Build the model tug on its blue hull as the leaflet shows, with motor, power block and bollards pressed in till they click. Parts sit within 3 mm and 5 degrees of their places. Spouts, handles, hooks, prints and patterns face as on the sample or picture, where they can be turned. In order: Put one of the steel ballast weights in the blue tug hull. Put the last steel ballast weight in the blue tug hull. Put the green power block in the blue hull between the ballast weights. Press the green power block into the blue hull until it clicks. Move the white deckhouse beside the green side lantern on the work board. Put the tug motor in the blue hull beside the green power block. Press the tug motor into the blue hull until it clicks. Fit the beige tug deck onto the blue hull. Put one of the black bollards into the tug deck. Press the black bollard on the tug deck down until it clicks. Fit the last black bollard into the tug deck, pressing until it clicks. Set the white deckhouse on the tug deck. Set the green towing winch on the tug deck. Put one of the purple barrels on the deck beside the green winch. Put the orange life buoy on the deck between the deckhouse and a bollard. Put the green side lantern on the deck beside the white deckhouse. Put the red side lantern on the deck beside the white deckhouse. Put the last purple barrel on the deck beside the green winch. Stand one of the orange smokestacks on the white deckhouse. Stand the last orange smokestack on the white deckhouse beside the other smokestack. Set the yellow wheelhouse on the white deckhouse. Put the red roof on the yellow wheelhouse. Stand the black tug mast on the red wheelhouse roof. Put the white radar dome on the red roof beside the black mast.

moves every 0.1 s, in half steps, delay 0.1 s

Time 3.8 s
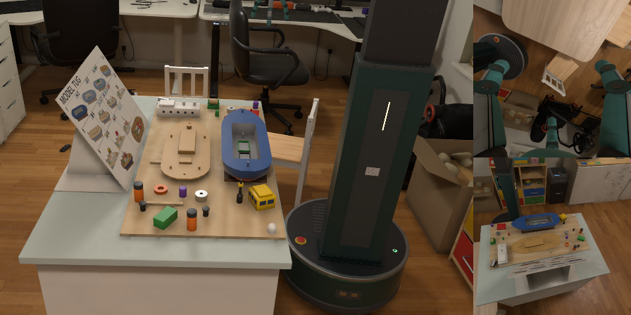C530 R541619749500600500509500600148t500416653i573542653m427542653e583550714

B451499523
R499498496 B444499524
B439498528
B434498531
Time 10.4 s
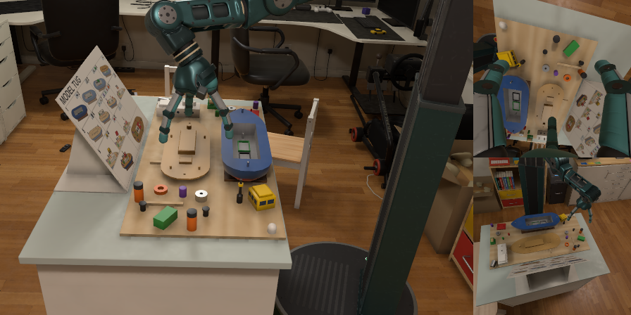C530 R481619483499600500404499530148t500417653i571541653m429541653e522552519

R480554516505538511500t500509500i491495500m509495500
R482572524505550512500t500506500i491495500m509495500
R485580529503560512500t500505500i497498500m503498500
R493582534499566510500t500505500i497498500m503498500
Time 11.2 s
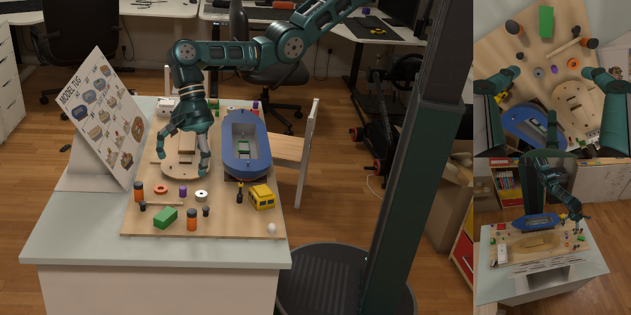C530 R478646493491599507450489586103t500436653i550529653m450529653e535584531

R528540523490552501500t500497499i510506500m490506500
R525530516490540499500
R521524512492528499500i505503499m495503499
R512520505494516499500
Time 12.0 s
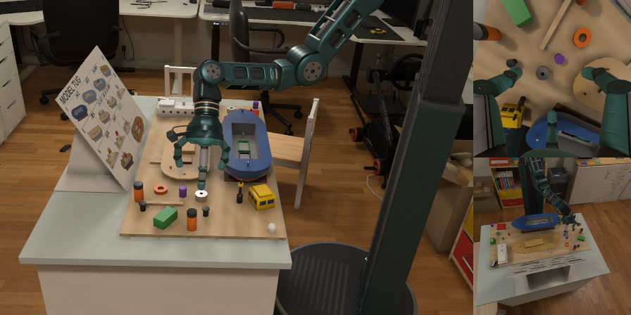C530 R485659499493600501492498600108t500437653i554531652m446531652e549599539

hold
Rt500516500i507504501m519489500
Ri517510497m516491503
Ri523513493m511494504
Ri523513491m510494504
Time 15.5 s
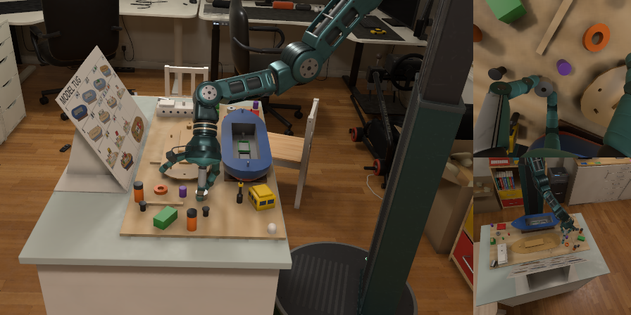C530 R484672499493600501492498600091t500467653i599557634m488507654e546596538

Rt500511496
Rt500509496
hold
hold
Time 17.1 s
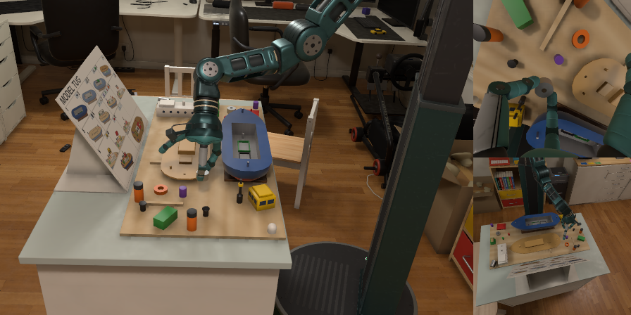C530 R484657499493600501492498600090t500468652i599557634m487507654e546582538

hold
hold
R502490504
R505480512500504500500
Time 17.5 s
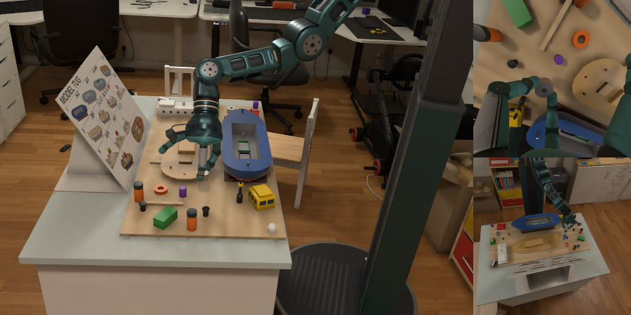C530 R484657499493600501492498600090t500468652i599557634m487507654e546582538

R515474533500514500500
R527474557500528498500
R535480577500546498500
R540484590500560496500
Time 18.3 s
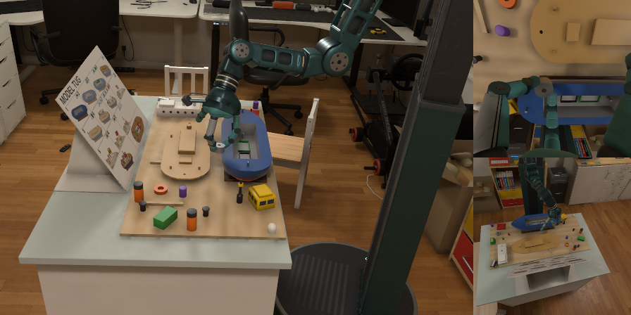C530 R497650526498600504550498587090t500468652i599557634m487507654e569595551

R542494596502570496500
R542494596502570496500
R542494596504568496500
R542494594504568496500
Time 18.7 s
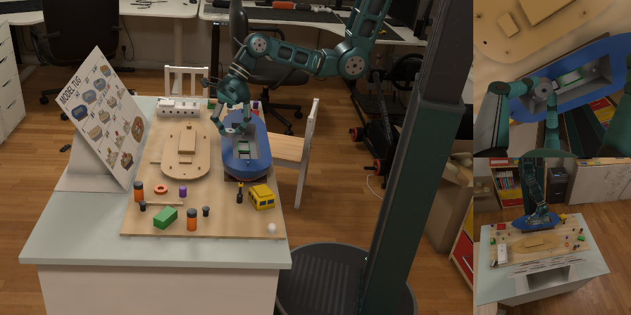C530 R505649546503600504585496552090t500468652i599557634m487507654e583599556

R540496592504564496500
R538502586502558496500
R532510571502542496500
R523518554502524496500
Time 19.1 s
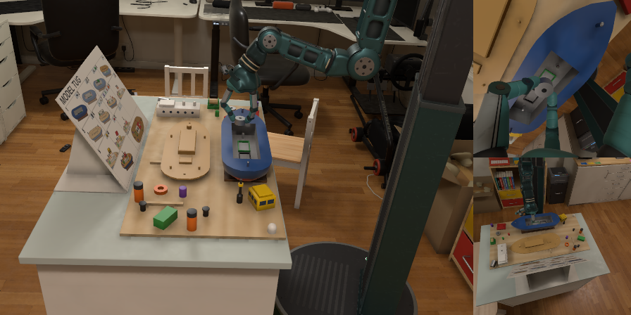C530 R514649565507600503599493511090t500468652i599557634m487507654e592600557

R513522533502510498500
R507520517
R502512504
hold
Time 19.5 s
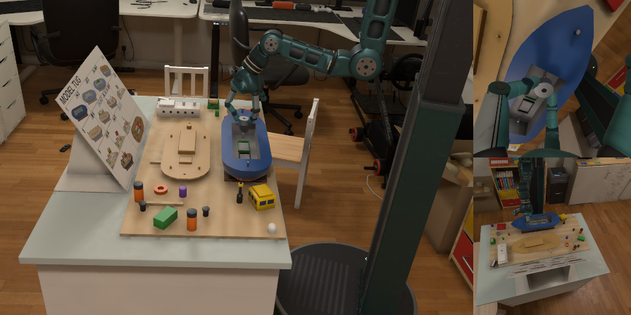C530 R516653571508600503600492503090t500468652i599557634m487507654e594600557

hold
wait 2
R500504500
R500512500500500498500
R500522500502498496500
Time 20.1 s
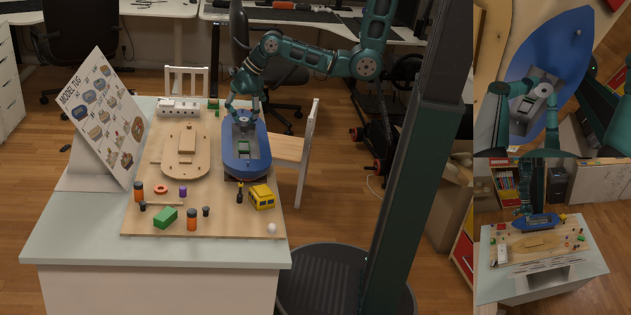C530 R516653571508600503600492504090t500468652i599557634m487507654e594600557

R500526500502496496500
R500522500502496498500
R500514500
R500506500
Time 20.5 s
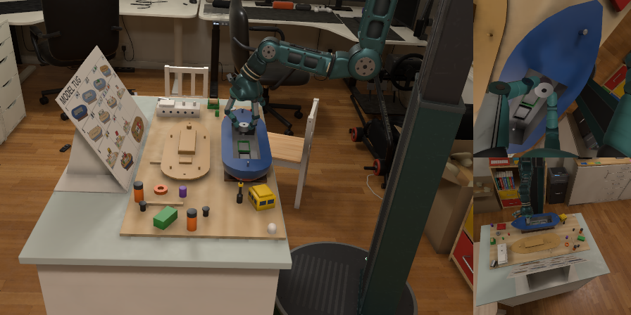C530 R516658571510599505599489505090t500468652i599557634m487507654e593600557

hold
hold
R500500500
hold
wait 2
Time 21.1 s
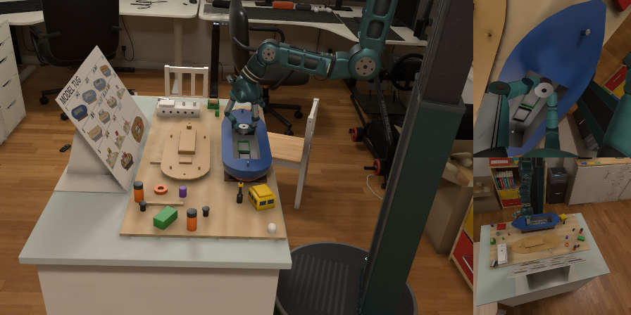C530 R516659571510599505599490506090t500468652i599557634m487507654e593600557

R500500500
R500502500
R500504502500500498500
R500506502
R500508500
R500510500
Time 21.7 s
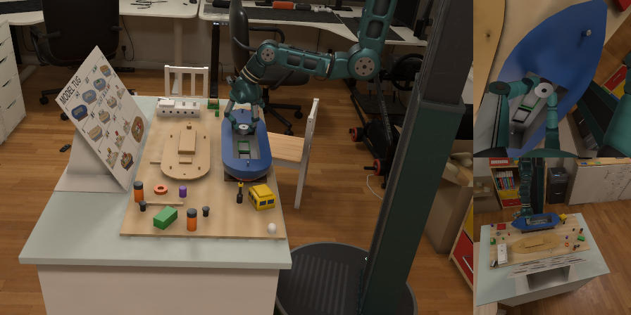C530 R516660571511599505599489506090t500468652i599557634m487507654e593600557

R500510500
hold
R500498500
R500498500
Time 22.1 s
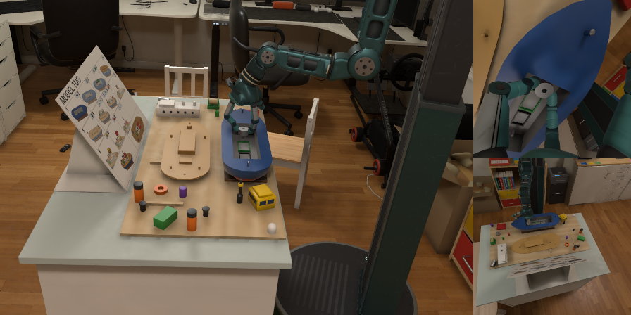C530 R516662571511599505599489506090t500469651i599557634m487508654e593600557

hold
hold
hold
hold
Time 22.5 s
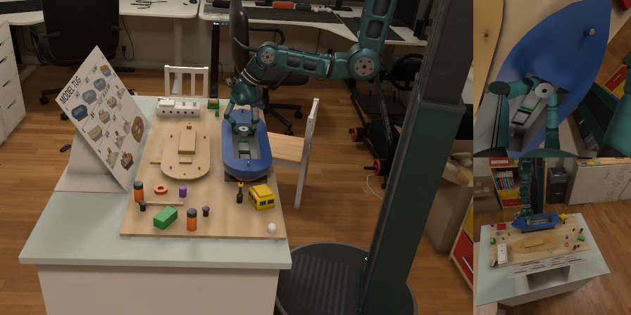C530 R516661571511599505599489506091t500469651i599557634m487508654e593600557

Rt500497502m495503500
Rt500496503
Rt500496503
Rt500495502m497502500
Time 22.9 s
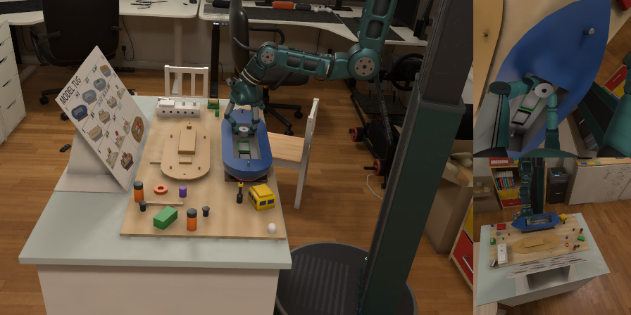C530 R516661571511599505599489506094t500467653i599557634m483510654e593600557

Rm499500500
Rt500498499m501499500
Rt500500497m503498500
Rt500499497m504497500
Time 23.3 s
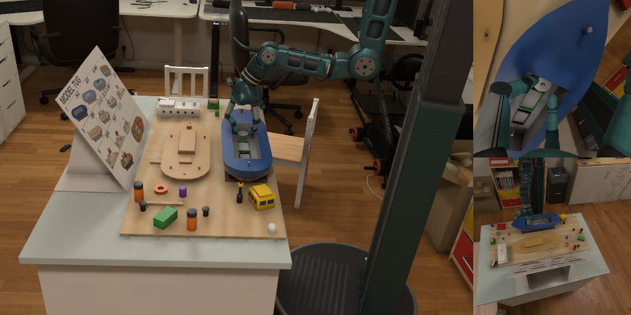C530 R516661571511599505599489506096t500465654i599557634m482510654e593600557

Rt500500497m504497500
Rt500501498m501500500
Rt500502500m499501500
Rt500502502m497502500
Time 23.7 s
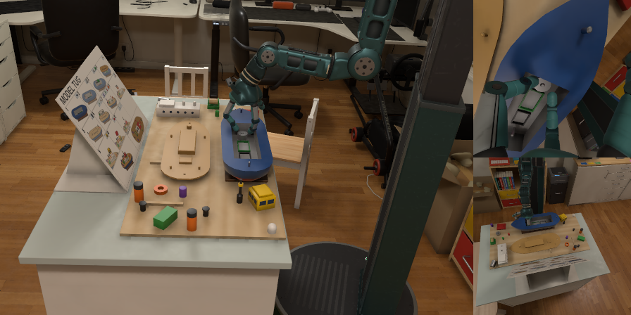C530 R516661571511599505599489506093t500467650i599557634m486508654e593600557

Rt500500502m497502499
R500490500t500499502m497502499
R500478500
R500460500m498501499
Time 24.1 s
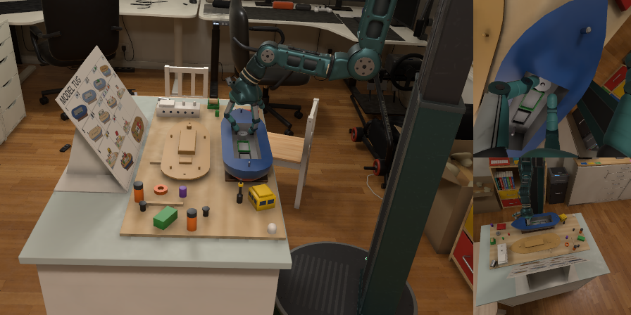C530 R516660571511599505599489506095t500467652i599557634m483510653e593600557

R500452500
R500458500
R500472500
R500486500
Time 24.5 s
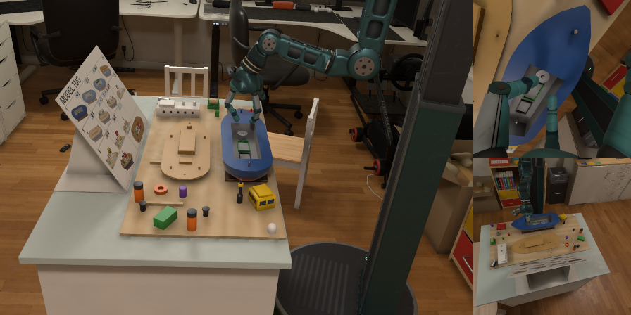C530 R516652571511599505599489506096t500467653i599557634m481511653e592600557

hold
hold
hold
R499492506t500485500i446469519m477513500
R499484516498500500500t500479500i448470518m472516500
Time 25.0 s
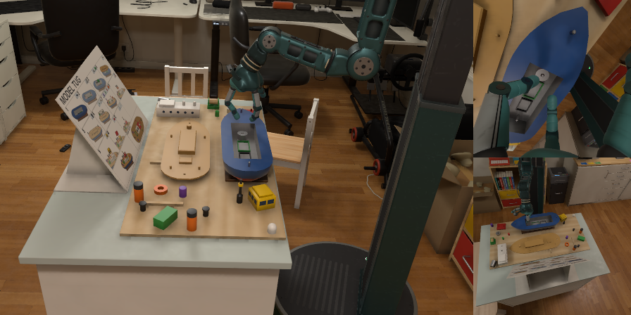C530 R516651571511599505599489506096t500466653i597556635m480511653e592600558

R494484540494502499500t500477500i463478511m471517500
R492492566492502499500t500483499i493496500m481511499
R488502589490504499500
R487512603486506499500
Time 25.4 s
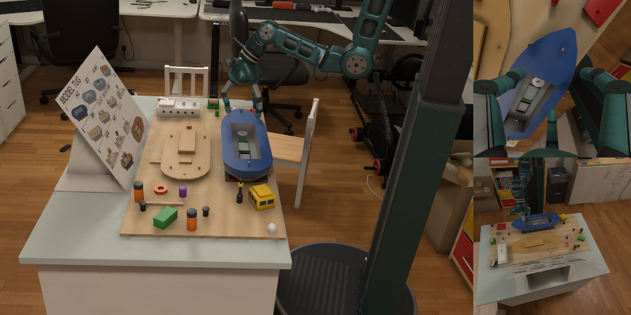C530 R515648580511599501599489505103t500440653i553530652m449529653e589599559

R486518611486508501500t500499500
R486520611486508503500
R486520611488506505500
R486520609488506505500
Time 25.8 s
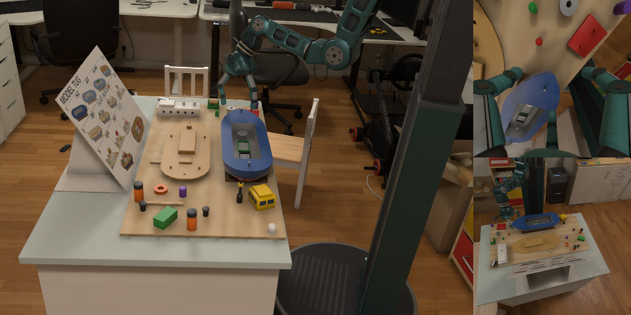C530 R512652603510599489599490501108t500438652i554531652m447531652e579597568

R488522605489506505500
R489524595489506505500
R491530576493506505500
R493532556496504504500
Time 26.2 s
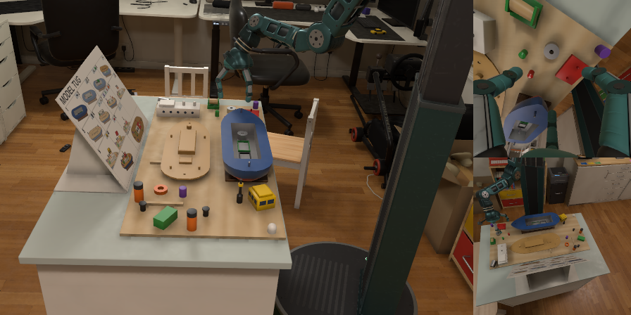C530 R510656623506598481600493498108t500438652i554531652m447531652e569591584

R497530530
R499520514
R500512500
hold
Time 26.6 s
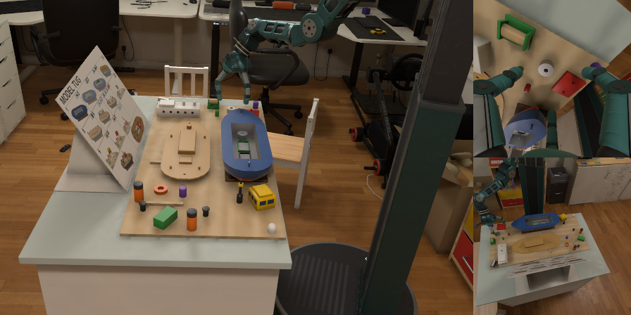C530 R509662629505598479600494496108t500438652i554531652m447531652e565586592

hold
hold
Rt500512500i491495500m490506500
Rt500516500i481489501m488507499
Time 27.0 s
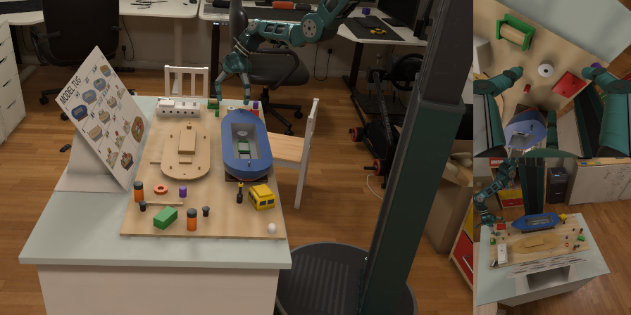C530 R509662629505598480600494496108t500438652i554531652m446531652e565586592

Ri489494504m479512494
Ri490494504m477513491
Ri489494503m478512490
Ri486492501m484509492
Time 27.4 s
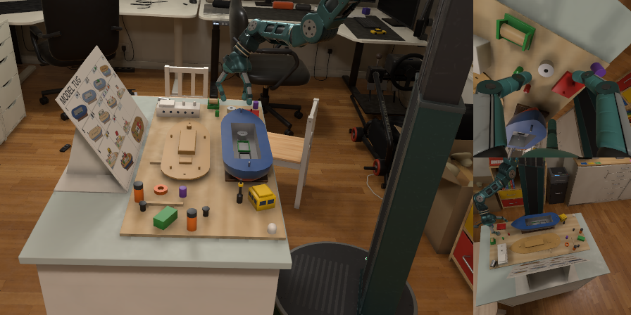C530 R509662629505598480600494496105t500453652i539523656m422545647e565586592

Ri484491499m488507493
Ri484491498m491505494
Ri484491497m492505494
Ri486492497m493504495
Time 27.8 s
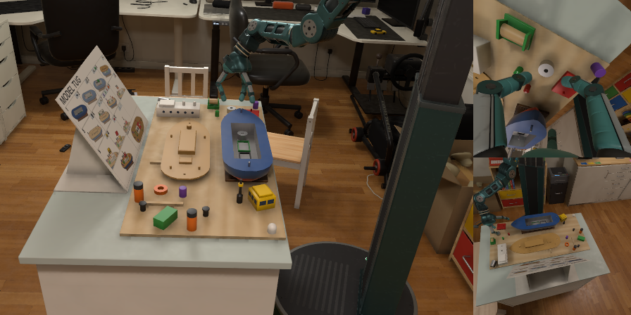C530 R509662629505598480600494496102t500454652i521512655m407554638e565586592

hold
hold
R500506500
R502512502
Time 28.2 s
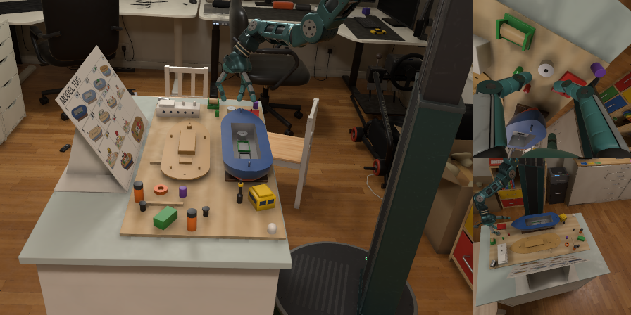C530 R509662629505598480600494496098t500453652i510506653m401557634e565586592

R502524502
R502534502
R500536500
R500532500
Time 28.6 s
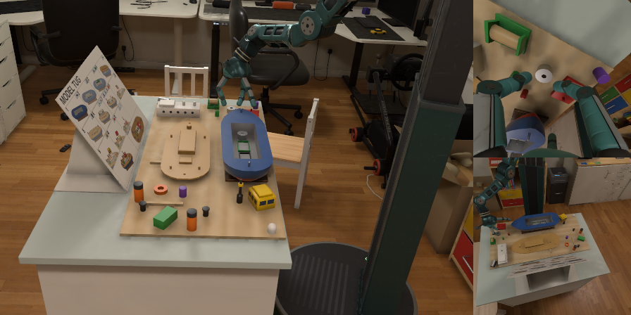C530 R509668629505598479600494497098t500453652i509505653m401557634e564585594

R500522500
R500514500
hold
hold
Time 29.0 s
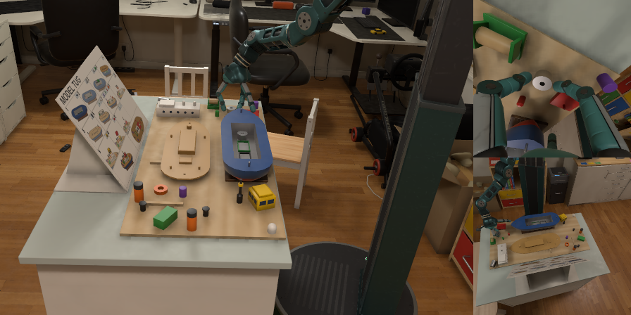C530 R509672629505598479600494497098t500453652i509505653m401557634e562582596

hold
R500500500500502500500t500510501
hold
Rt500511500
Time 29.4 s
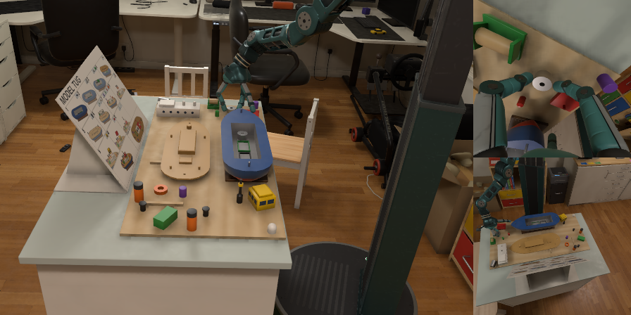C530 R509672629505598480600494496095t500458653i509505653m401557634e562582597

Rt500513499
Rt500515497i498499499
Rt500516496i496498498
Rt500515496i493496497
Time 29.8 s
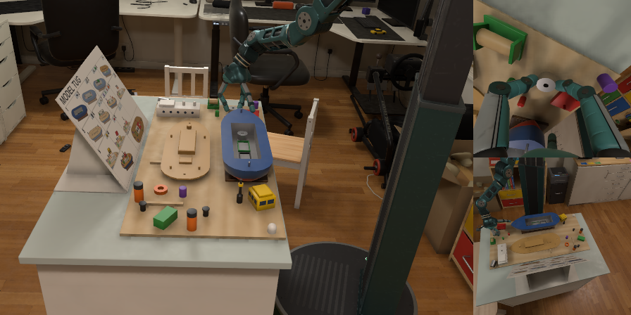C530 R509672629505598480600494496092t500465654i512507654m401557634e562582596

Rt500514495i491495495
Ri490494495
Rt500512496
hold
hold
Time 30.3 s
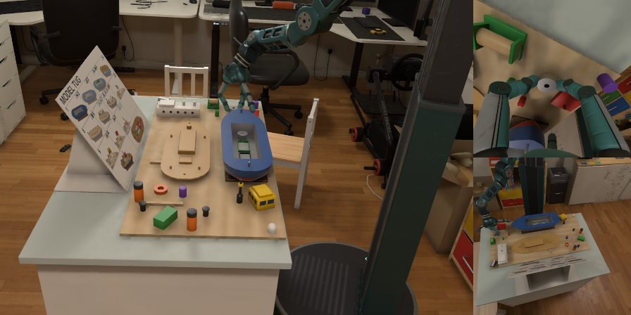C530 R509672629505598480600494496092t500466653i512507654m401557634e562582596

R500492500
R500478500
R498454500500498502500
R500434496
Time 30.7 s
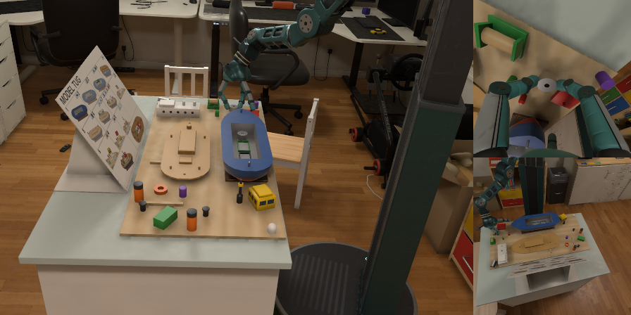C530 R509669629505598480600494496092t500467653i513507654m401557634e563583595

R501416486500494502500
R503410470500490502500
R505424446500488502500
R507444426500486500500
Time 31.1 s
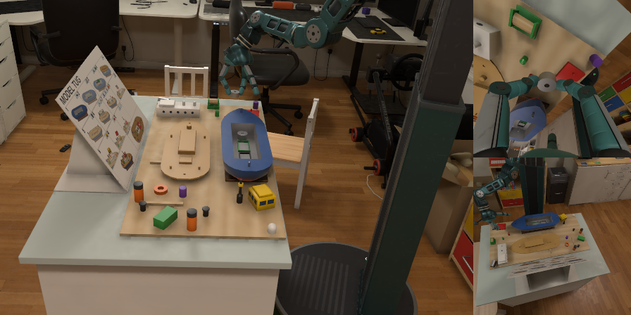C530 R510652625504598480600496501092t500467653i513507654m401557634e568589589

R506470406500486500500
R507486396500484500500
R508498390498484500500
R508500392498484500500
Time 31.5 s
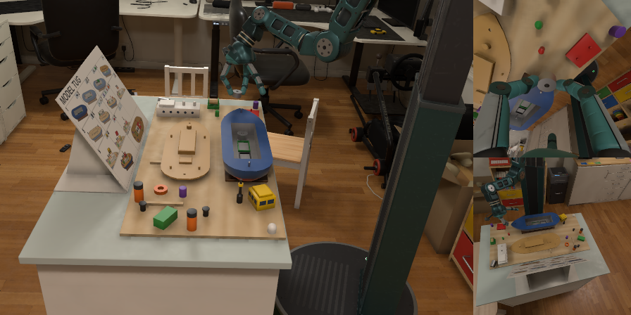C530 R511647606506598481599496511092t500467653i513507654m401557634e574595577

R508502392498484498500
R510502392500484498500
R507500398500484500500
R507500402500486500500
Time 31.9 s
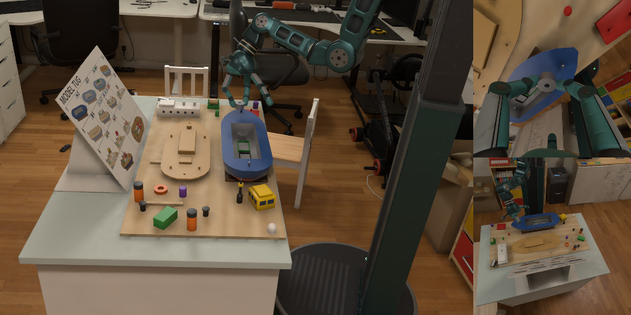C530 R513647583509598482597495523092t500467653i513507654m401557634e581598566

R499500405500486498500
R493502403500486498500
R491502399500484498500
R495502395500484498500
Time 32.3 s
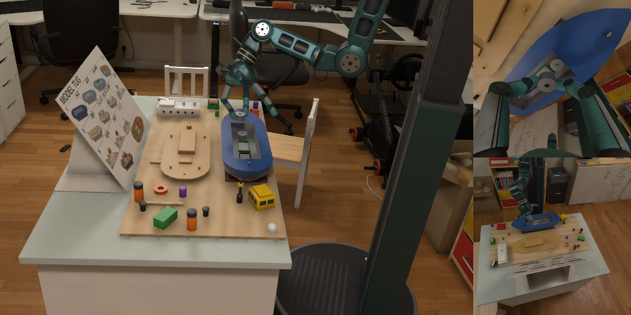C530 R513647564512598484594494533092t500467653i513507654m401557634e585599560

R502500392500484498500
R510500392500484500500
R517502399500486500500
R520506407500490498500
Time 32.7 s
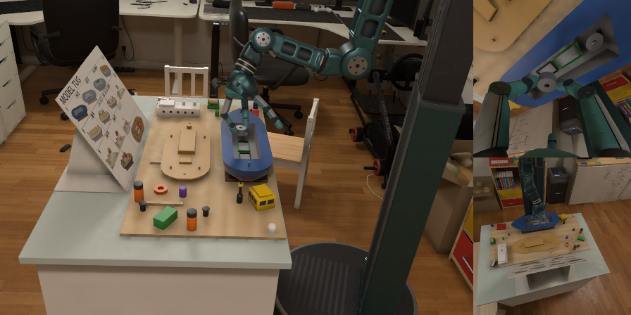C530 R514648541515598487590492543092t500467653i513507654m401557634e586599557

R521514426500494498500
R517520445502496498500
R511522469
R503518484
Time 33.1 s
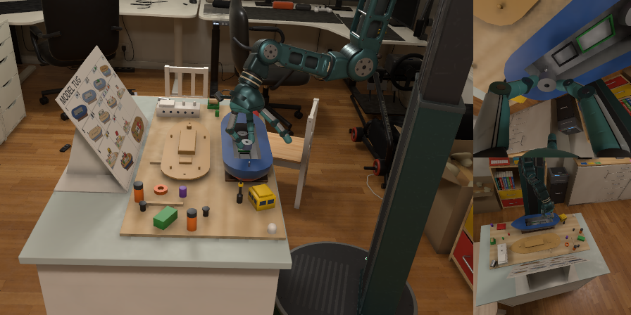C530 R518651527517598490588490547092t500467653i513507654m401557634e588599555

hold
R500502500
hold
hold
hold
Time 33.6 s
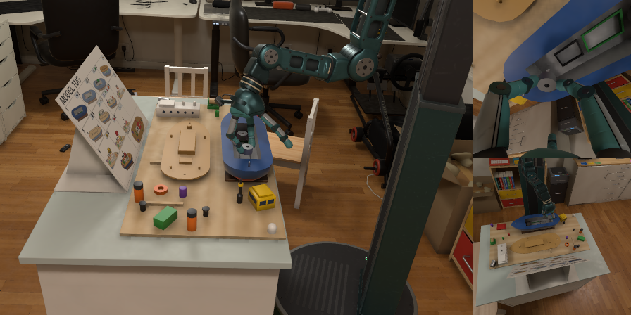C530 R518653526517598489588490547092t500467653i513507654m401557634e588599555

R502506500498500500500
R504512500496502502500
R504522502496504504500
R504528502494504503500
R504524500
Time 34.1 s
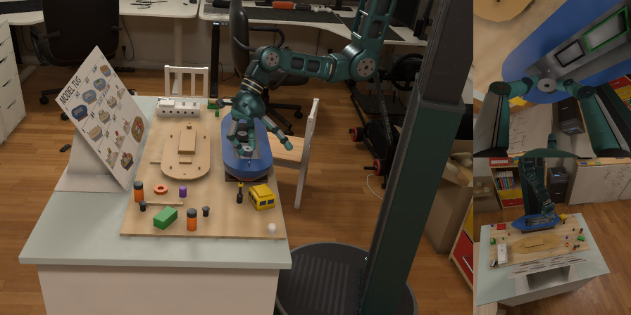C530 R518655526516598487588492546092t500467653i513507654m401557634e590600556

R502516500
hold
hold
hold
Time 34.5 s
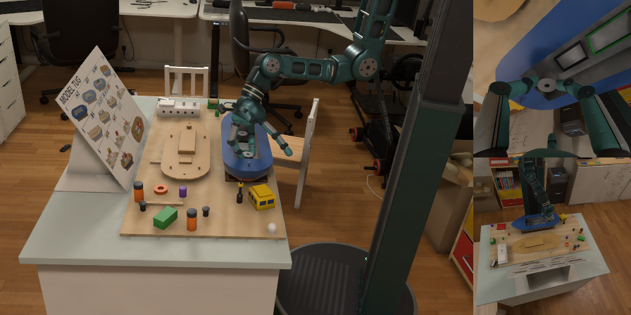C530 R519659526515598485589494546092t500467653i513507654m401557634e591600556

hold
R500500500
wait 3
R500500500
R500502500500502500500
R500504500
R500506500
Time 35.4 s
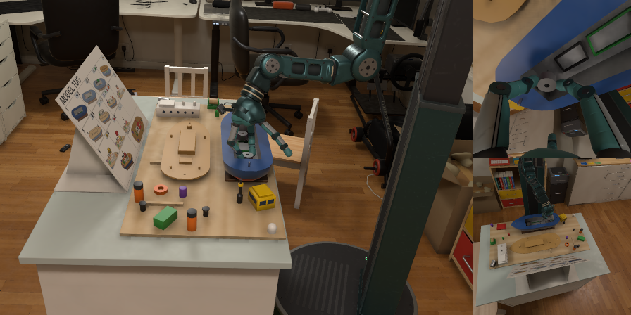C530 R519659526515598485589494545092t500467653i513507654m401557634e591600556

R500508500
R500510500
R500512500
R500512500
